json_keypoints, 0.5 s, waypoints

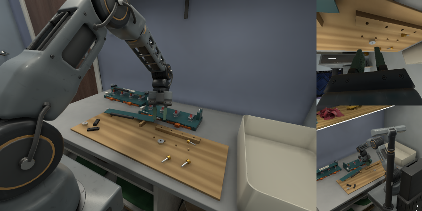R 471 -59 94, -46 -20 -87, 40 -92 0, 28. Base. Camera 11 -287 377, 81 42 -41, 46 -89 1
{"arm": {"points": [526.0, -35.4, 197.6, 461.4, -36.9, 93.6, 480.8, -81.3, 93.5]}, "base": [0.0, 0.0, 0.000]}

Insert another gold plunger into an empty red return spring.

{"arm": {"points": [468.7, -136.7, 180.4, 387.7, -103.4, 94.9, 382.2, -151.5, 95.0]}}
